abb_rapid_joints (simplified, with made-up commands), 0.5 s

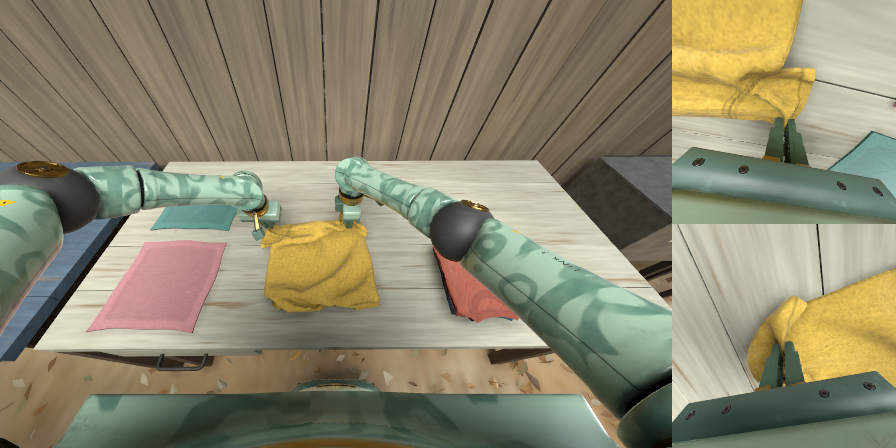R joints 70 -4 -77 35 88 -89 -26, 582 -42 812, 4 0 -100, -100 -1 -4, 5. L joints 87 29 -118 75 90 -56 72, 577 215 811, 26 1 -97, 0 100 1, 4. Torso joints 351. Base. Head 0 52. Camera 137 0 1381, 61 0 -79, 0 -100 0
T_ROB_R: MoveAbsJ [70.1,-3.5,-76.9,34.6,88.1,-89.1,-25.6], v10, fine, tool0;
T_ROB_R: g_MoveTo 5.4;
T_ROB_L: MoveAbsJ [87.0,29.0,-118.2,74.6,89.8,-55.5,71.7], v10, fine, tool0;
T_ROB_L: g_MoveTo 4.0;
Set_torso [351.3];
Set_base [0.0,0.0,0.0];
Set_head [0.0,52.1];

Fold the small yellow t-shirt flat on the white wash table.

T_ROB_R: MoveAbsJ [72.3,1.9,-79.2,44.8,90.3,-91.4,-19.9], v100, fine, tool0;
T_ROB_R: g_MoveTo 6.5;
T_ROB_L: MoveAbsJ [87.4,29.0,-118.6,74.7,90.0,-55.3,71.7], v10, fine, tool0;
T_ROB_L: g_MoveTo 5.8;
Set_base [0.1,-0.2,0.0];
